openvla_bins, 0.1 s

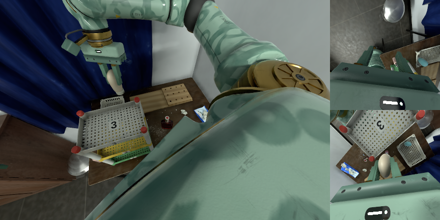R -184 -107 400, -3 69 73, -99 -14 10, 27. L -571 226 360, -4 48 88, 24 -85 47, 63. Base. Head -47 57. Camera 703, 0 -55 -84

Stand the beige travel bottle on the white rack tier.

111 140 121 128 136 140 60 128 128 128 128 128 128 147 128 128 128 128 128
